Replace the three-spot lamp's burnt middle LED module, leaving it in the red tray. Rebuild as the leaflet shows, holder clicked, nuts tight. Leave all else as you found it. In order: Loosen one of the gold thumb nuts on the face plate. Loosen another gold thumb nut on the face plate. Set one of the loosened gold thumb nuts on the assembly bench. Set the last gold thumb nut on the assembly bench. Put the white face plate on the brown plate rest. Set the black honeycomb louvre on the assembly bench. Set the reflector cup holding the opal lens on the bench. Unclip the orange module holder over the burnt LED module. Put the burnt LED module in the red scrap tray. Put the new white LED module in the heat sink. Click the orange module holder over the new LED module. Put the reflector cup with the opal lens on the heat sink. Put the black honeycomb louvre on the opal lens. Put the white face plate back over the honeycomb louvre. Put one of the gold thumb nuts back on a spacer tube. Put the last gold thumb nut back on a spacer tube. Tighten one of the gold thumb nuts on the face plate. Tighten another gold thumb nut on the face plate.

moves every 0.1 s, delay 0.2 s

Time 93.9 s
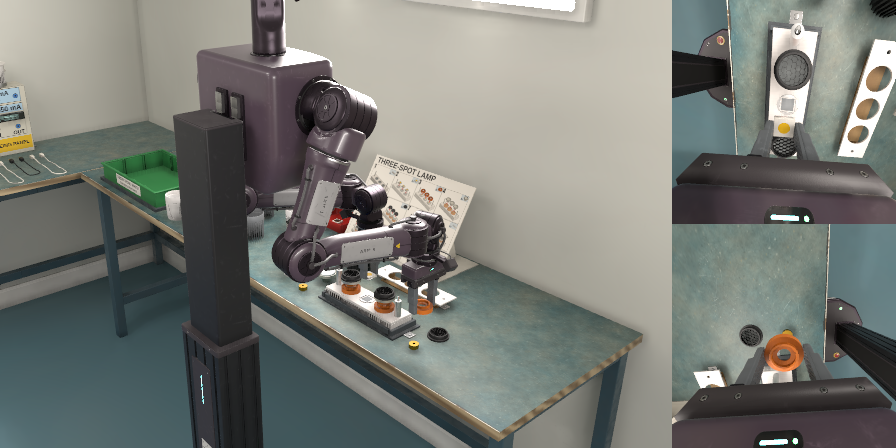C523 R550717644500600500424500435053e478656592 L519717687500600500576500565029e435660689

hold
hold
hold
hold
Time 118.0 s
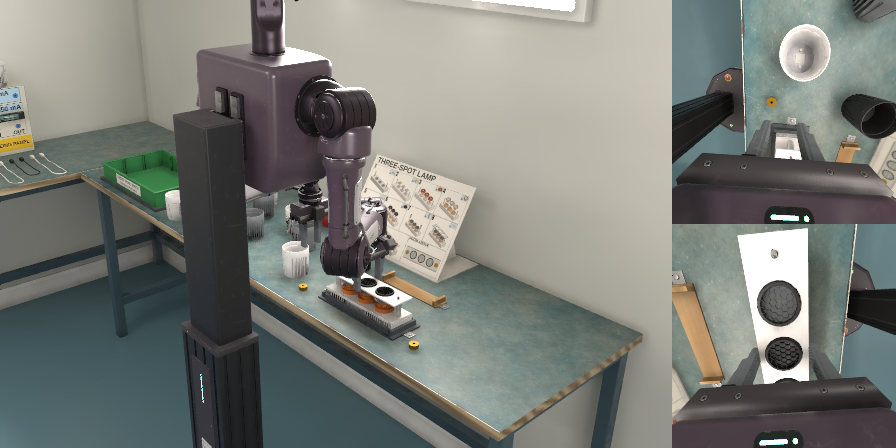C523 R519726690500600500424500434067e502661602 L480712726500600500576500566038e420657669

R500501499500500500512 L498502498500481500500
L496503496500462500500
L494504495500455500500
L495504496500454500500
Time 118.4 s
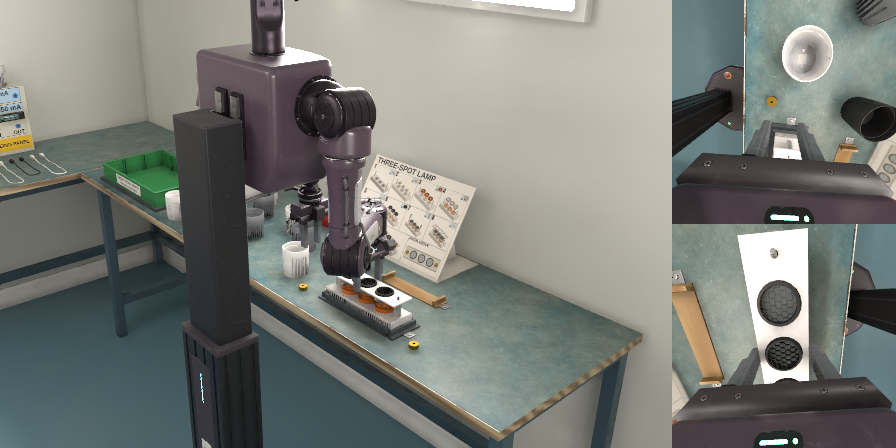C523 R519727690500600500424500435067e502661602 L480713726500600500568500574038e418657670

L496505496500455500500
R500498499 L496505495500455500500
R500490499 L495505495500455500500
R501482497500499500500 L496505496501455500500
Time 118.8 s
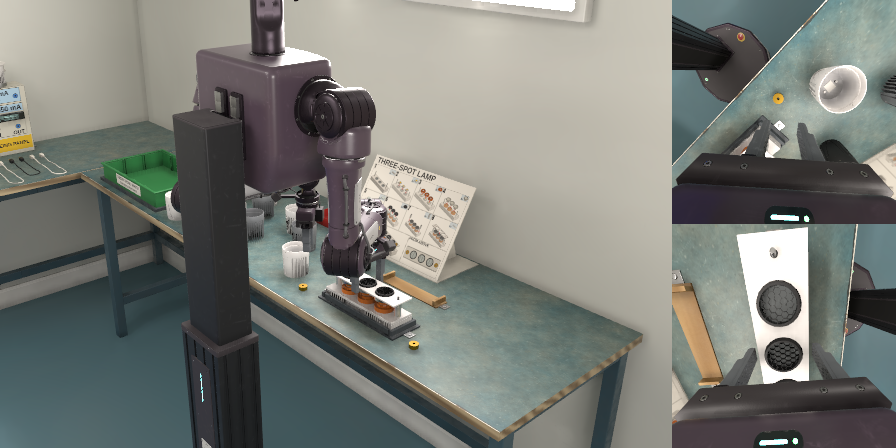C523 R519727690500600500424500435079e502661602 L478715724500600500505500600038e410655671

R504480490500497500500 L496505496501455500500
R509482482500496500460 L496506496500455499500
R518487470500494500460 L497506496500455499500
R524492460500492500460 L498506497500455500500
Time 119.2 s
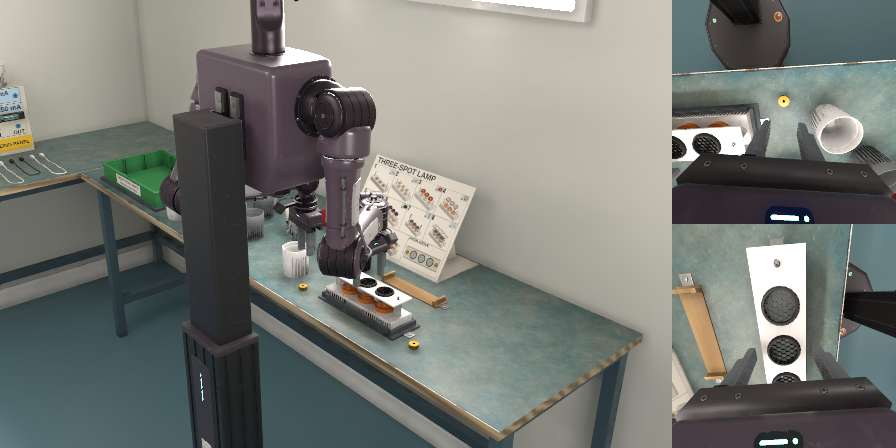C523 R520721688500600500426500433079e500661601 L476717723500600500440500580038e402653673

R527497454500491500500 L498506497500455500500
R528499453500491500472 L498507497500455500500
R527500454499491500500 L498507498500456500500
R527501455499491499500 L499507499501456500500
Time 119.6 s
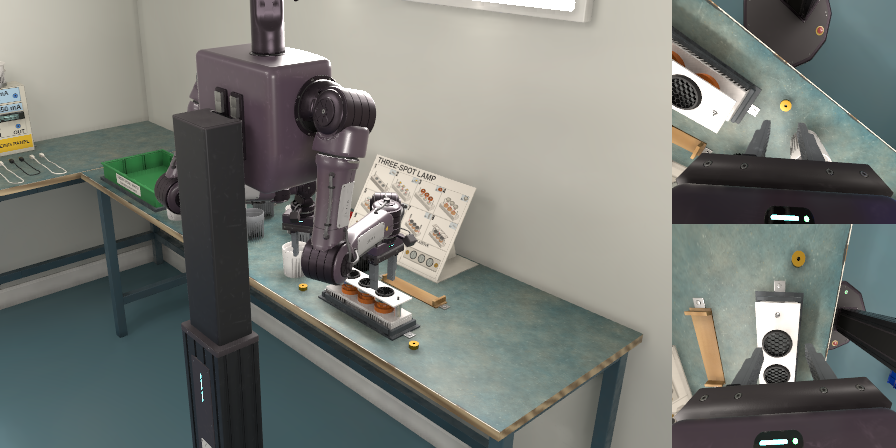C523 R529717673500600501434500425052e491659592 L475720722500600500403500522038e400652673

R526504458500491499500 L499509500501456500500
R522508462500492500500 L499512500500460500500
R516514472500495500500 L500521499500476500500
R510520483500497500500 L499529499500492500500
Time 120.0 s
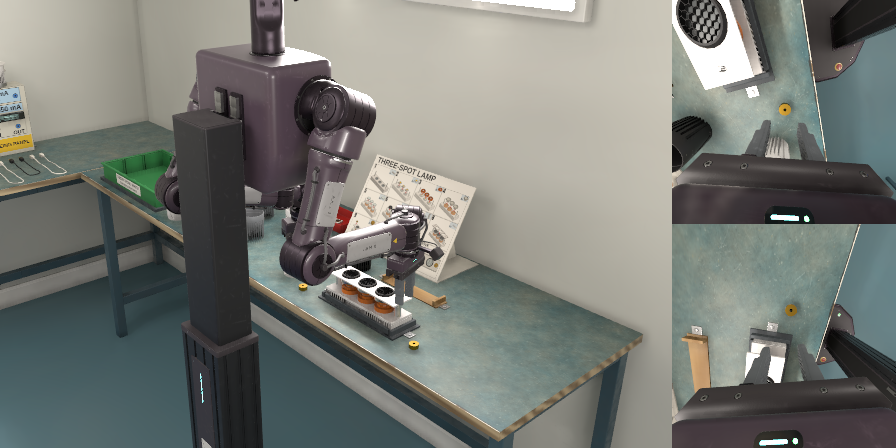C523 R541718653500600501445501417038e482656589 L474724722500600500410500456038e400653673

R504529493499498499500e517500482 L499528499
R501536498499499499500e523500480 L499521499
R499532498e521499485 L499511499
R499522499e515499492
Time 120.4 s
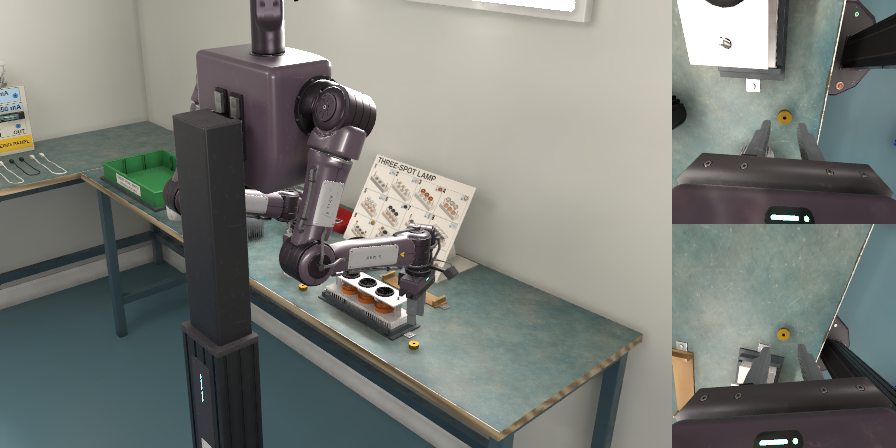C523 R546727645500600500450500413038e484656586 L474735721500600500422500437038e406654670

R498512500e508500496
Re503500499
R499499500
hold
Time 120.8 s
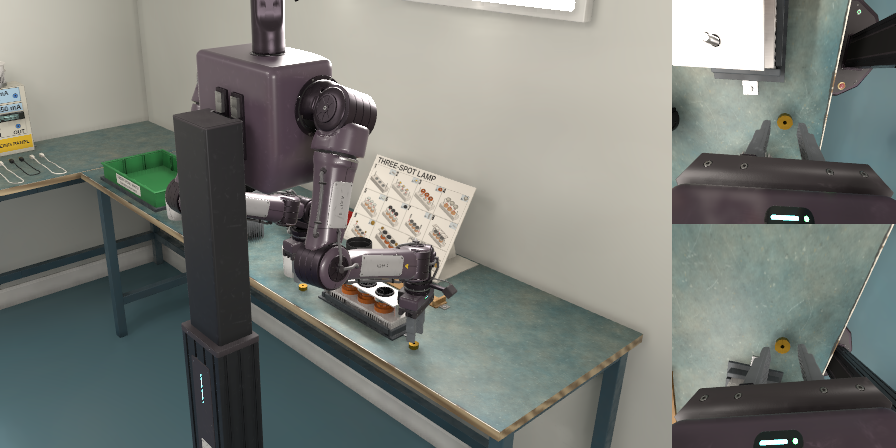C523 R546738644500600500450500413038e490656581 L474738721500600500422500438038e407654669

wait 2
R499499501
hold
R499499501
hold
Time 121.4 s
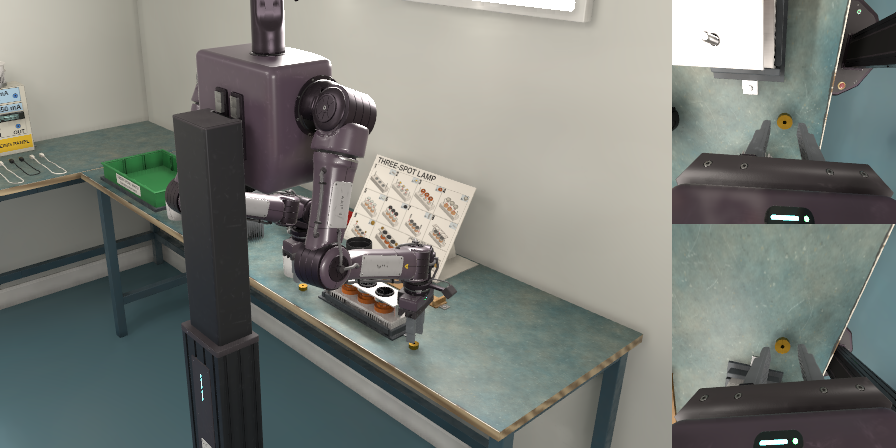C523 R546738644500600500450500413038e490656581 L474738721500600500422500438038e407654669

hold
hold
R499507500 L498507500500501500500e500501503
R499515500500499500500 L498514500500502500500
R499516500 L498515500
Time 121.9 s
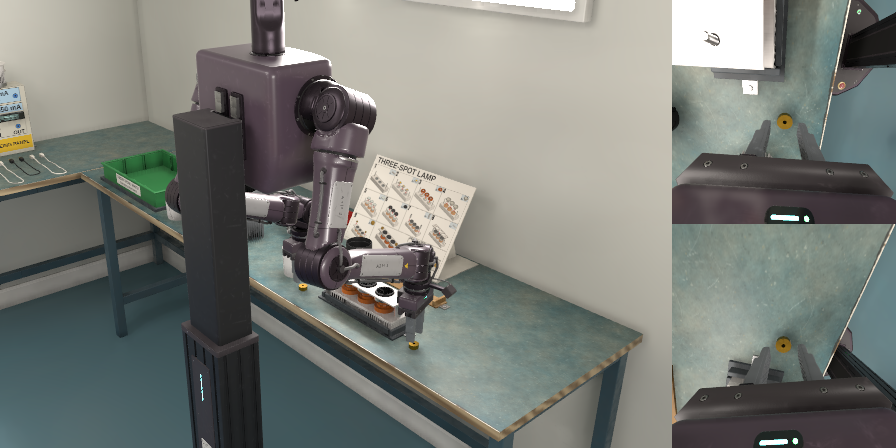C523 R546738645500600500450500413038e490656582 L474738721500600500422500438038e407654669

R499513500501500500478 L500512499500500500479
R499507500 L499507499
R499501500500500500500
hold
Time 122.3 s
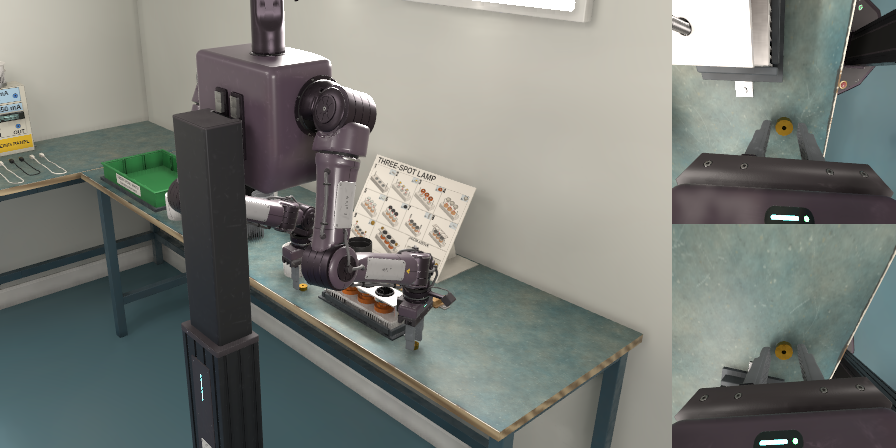C523 R546744645500600500451500413038e494656581 L474744721499600500421499439038e409655670

hold
hold
R500498499 L500498500
R500492499 L500491500
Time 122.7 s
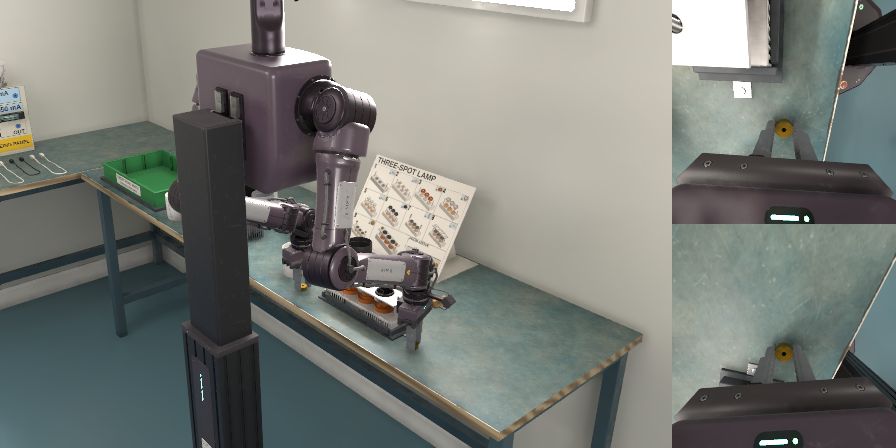C523 R546745645500600500451500413024e494656581 L474745721500600500421500439025e409655670

R499483500500498500500 L499482500500499499500
R498470500500490500500 L498469500500493499500
R498460500500481500500 L499459500500487500500
R499457500500475500500 L500457499500484501500
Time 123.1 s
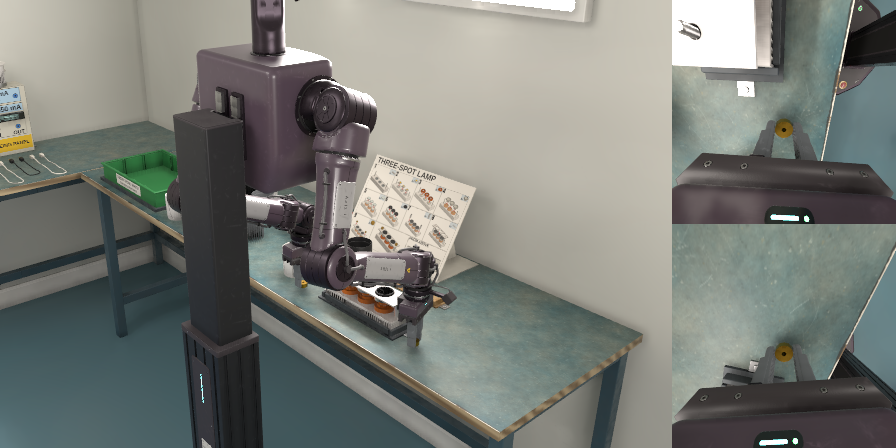C523 R546741645500600501452500412024e493656581 L474741721500600500421500438025e407654669

R499461501500473500500 L502462499500482500500
R497469506499476500500 L507471498500484500500
R494477513499478500500 L515479494500486500500
R491485524500476500500 L528486490500483500500
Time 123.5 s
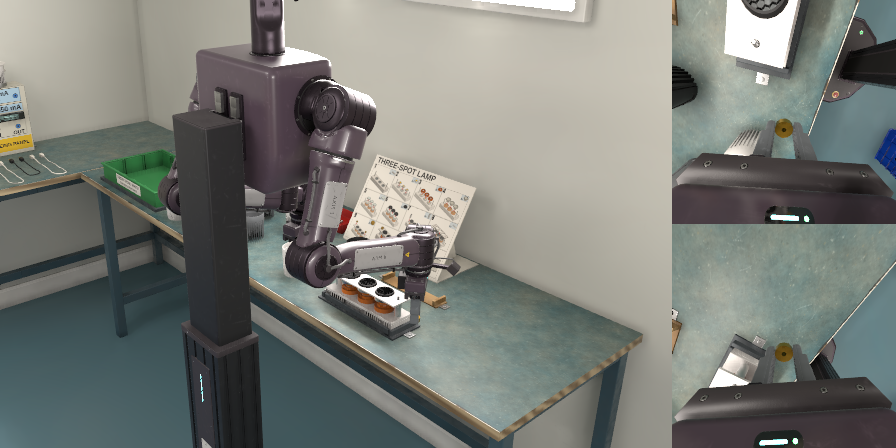C523 R546724645500600501484501401024e484657588 L474723721500600500438501422025e401653672

R487491534500472500500 L539491487499479500500
R485497538500470500500 L543497485499478500500
R486501537500470501500 L541501485500479500500
R489504527500477501500 L530504488500484500500
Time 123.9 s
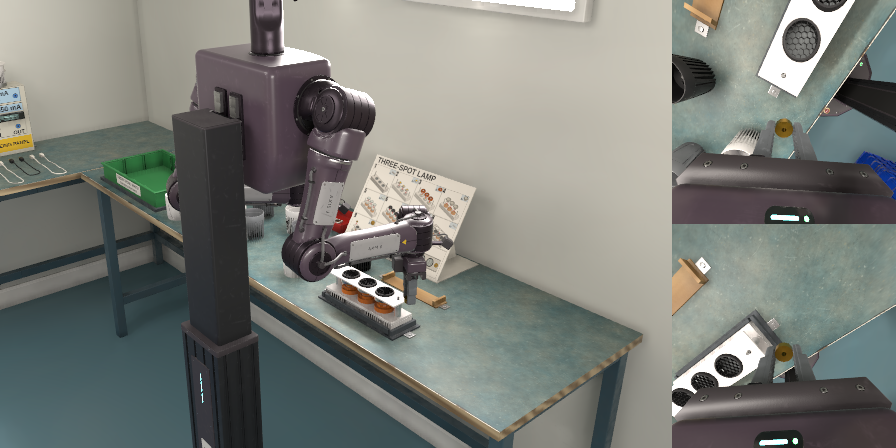C523 R542716655500600500522500403024e484658597 L486717717500600500461500408025e405657687

R492506516501486500500 L517505493500490500500
R495504506501493500500 L506503496
L501500497500499499500
hold
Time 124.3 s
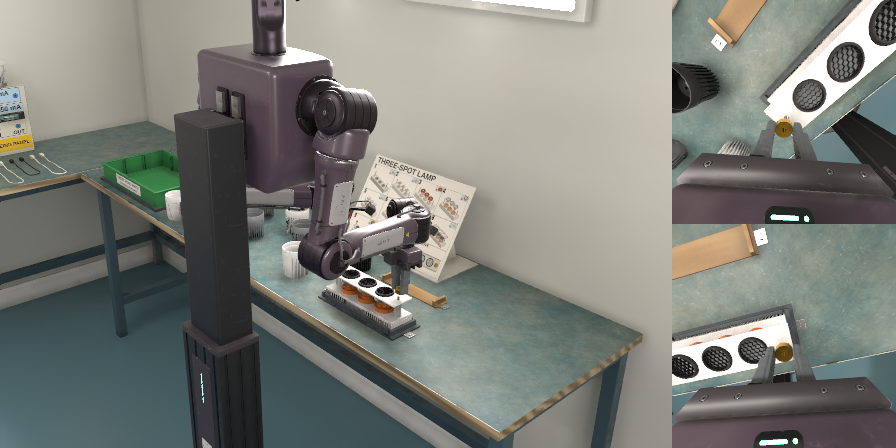C523 R538718668500600500554500416024e492660601 L499719713499600500485500401025e416660693

hold
R500503501 L499503500
R500506501 L500506500
R500507499 L500507499
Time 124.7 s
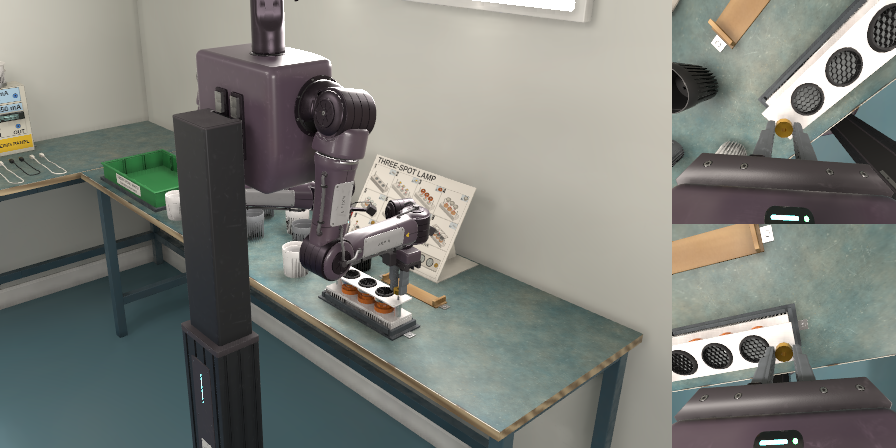C523 R537719668499600500556500417024e492660601 L500719712500600500486500401025e417660692

R500505499 L499505499
R499505498 L499503500
L499501500
hold
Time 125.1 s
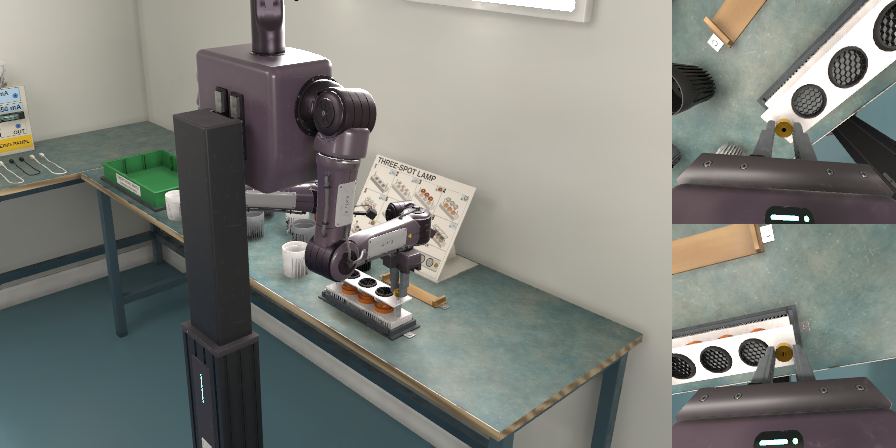C523 R538720669500600500556500417024e495660600 L500721712500600500485500401025e417660689

hold
R499503497
R498501497
R499501497
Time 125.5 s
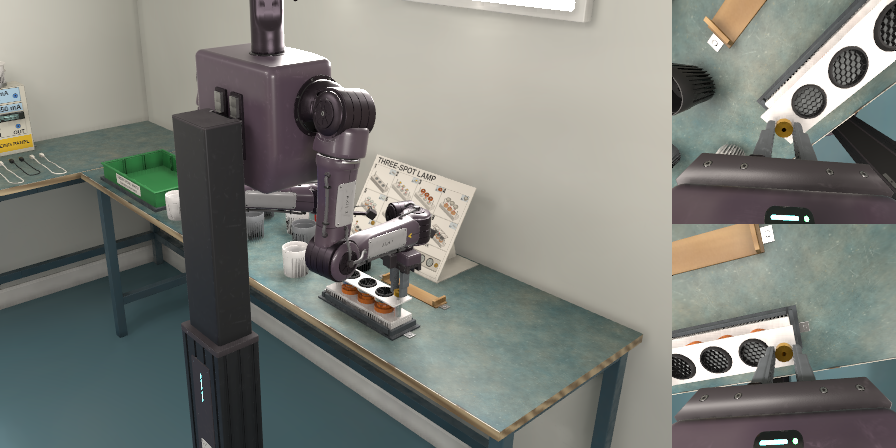C523 R538720669500600500556500417024e495660599 L500721712500600500485500401025e418660689

hold
R499499500
R498499500
R498499499
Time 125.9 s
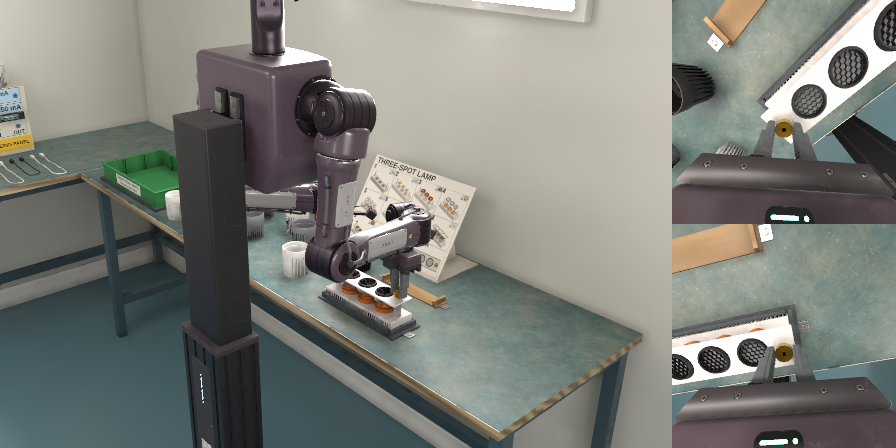C523 R538721668499600500556500417024e495660599 L500721712500600500485500401025e417660689

hold
hold
R498499498
R499499498
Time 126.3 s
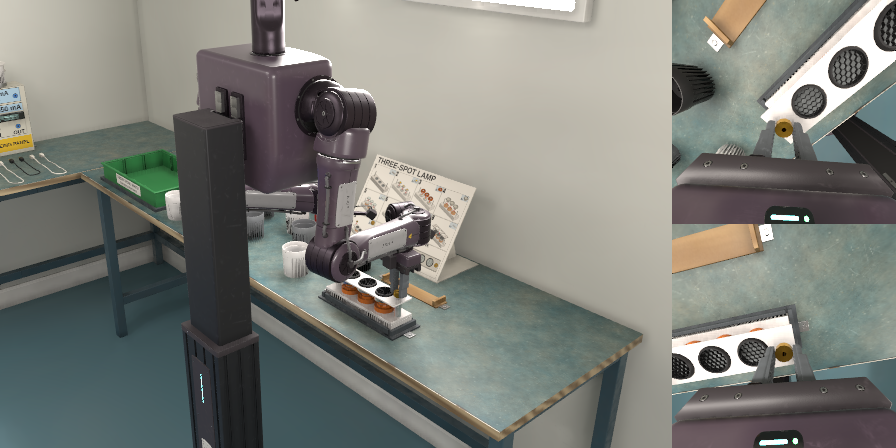C523 R538721668500600500556500417024e495660599 L500721712500600500485500401025e417660689

hold
R500500498
R500500499
hold
hold
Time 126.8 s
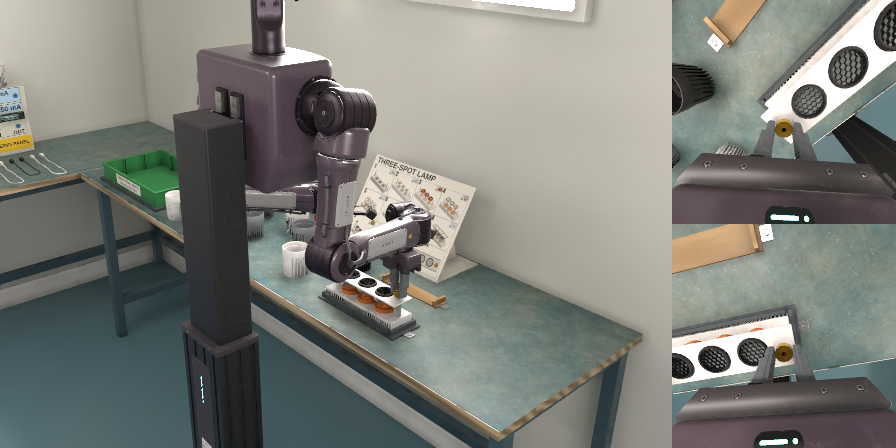C523 R538721668499600501556501417024e495660599 L500721712500600500485500401025e417660689

R499499499
R499500499
R499501499
R499503499
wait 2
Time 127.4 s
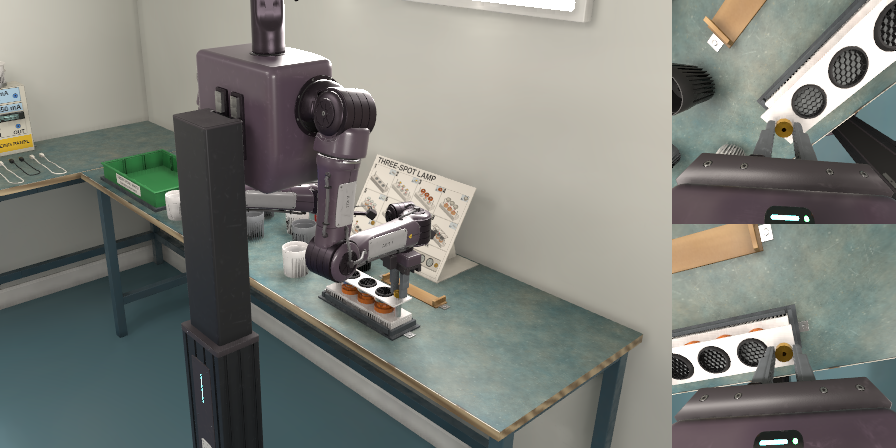C523 R538721668499600500556501417024e495660599 L500721712500600500485500401025e417660689

hold
R499500499500514500500 L499501500501514500500
R499500499500529500500 L499501500501529500500
R499500499500542500500 L499501500500542500500
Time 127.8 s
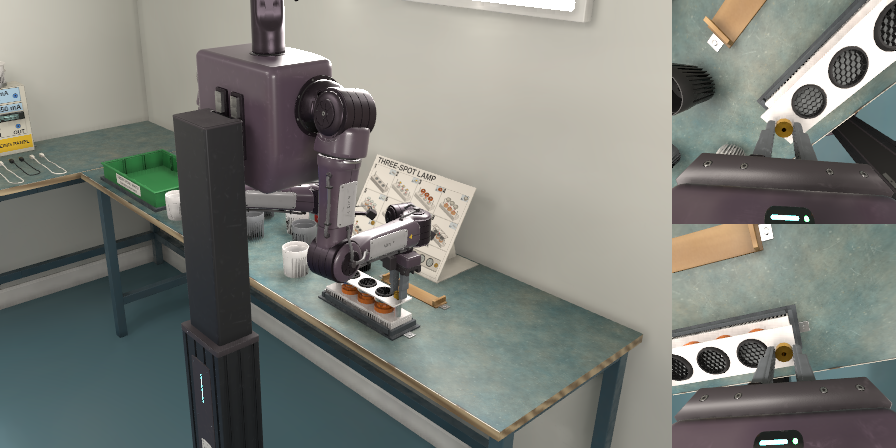C523 R538722668499600500556501417024e496660598 L500721712500600500485500401025e417660689

R499500499500551500500 L499501500500551500500
R499500499500555500500 L499501500500555500500
R499500499500555500500 L499501500500556500500
R499500499500555501500 L499501500501555500500
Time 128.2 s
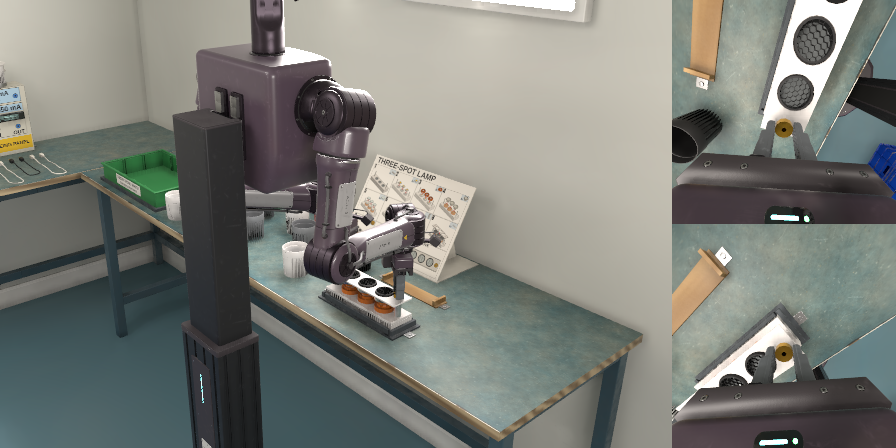C523 R538722668500600501510501401024e494660595 L500721712500600500441500419025e415659689

R499500499500555501500 L499501500500555500500
R499500499500556500500 L499501500500556500500
R499500499500556500500 L499501500500556500500
R499500499500555500500 L499500500500556500500
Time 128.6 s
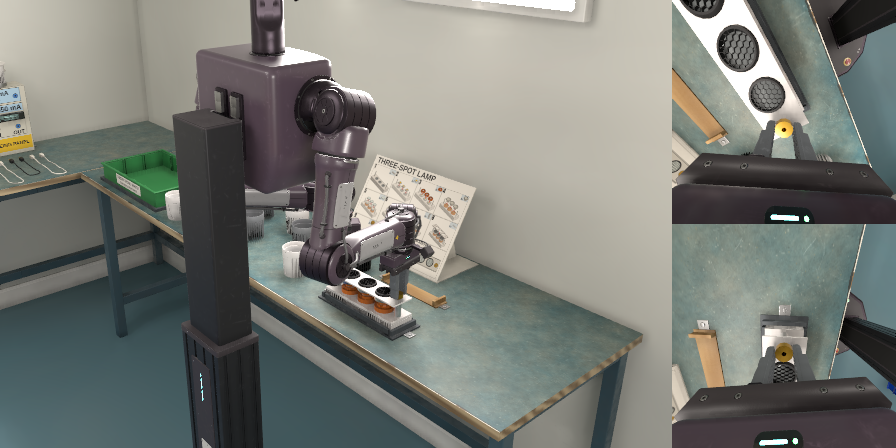C523 R538722668500600501433500425024e492659592 L500721712500600500401500489025e413659688

R499500499500555500500 L499500500500556500500
R499500499500555501500 L499500500500556500500
R499500499500555501500 L499500500500555499500
R499500499500555500500 L499500500500555499500
